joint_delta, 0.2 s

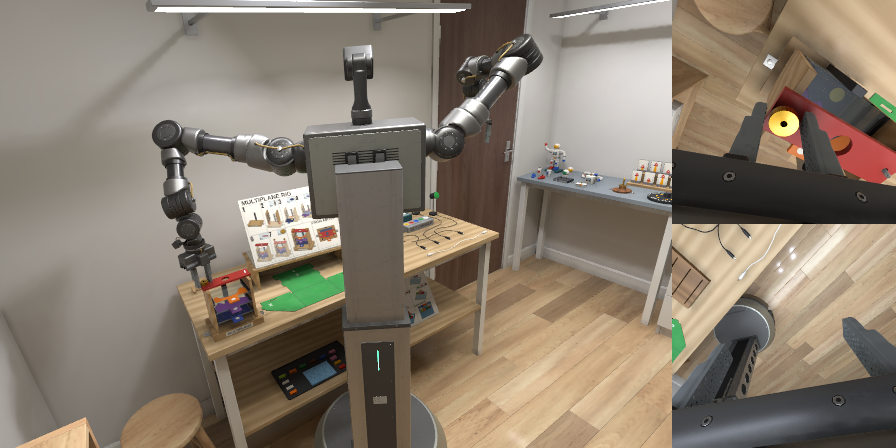R joints -19 133 23 109 -72 37 131, 426 -468 533, 0 0 -100, 0 -100 0, 110. L joints 144 71 88 125 39 -12 -49, -14 577 209, 0 0 -100, 78 -63 0, 35. Torso joints 915. Base. Camera -1141 64 840, 93 3 -37, 0 -100 -8

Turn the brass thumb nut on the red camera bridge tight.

L511501492497496507830500
